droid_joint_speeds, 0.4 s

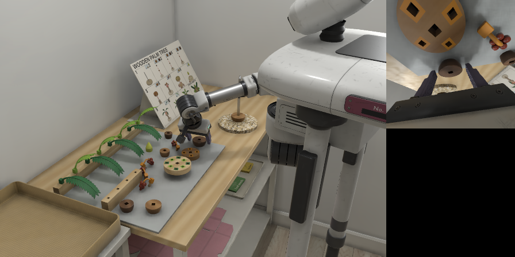R joints 67 100 -99 122 -112 95 -54, 688 -166 33, 18 -50 -85, 94 33 0, 70. Torso joints 560. Base. Camera -159 865 774, 57 -68 -46, -76 -64 -1

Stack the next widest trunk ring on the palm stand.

[-0.01, -0.01, -0.02, 0.00, -0.02, -0.01, 0.01, 0.73, 0.000, 0.000, 0.000, 0.000]
